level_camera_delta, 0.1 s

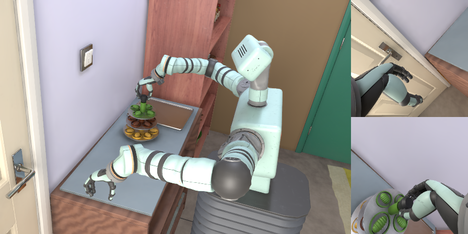R -59 737 1424, 1 100 -2, -95 1 32, 28, tips 12 19 104, 18 59 105, 3 59 105. L -135 752 789, 0 100 0, 95 0 -30, 45, tips 13 -10 105, 18 -68 106, 3 -68 106. Base. Camera 948, 6 50 86, 99 -12 0

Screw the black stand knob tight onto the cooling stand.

R499501501501553500486t501507499i500494499m500497499 L500500500500500500501t500500500i500500500m500500500 B500500500
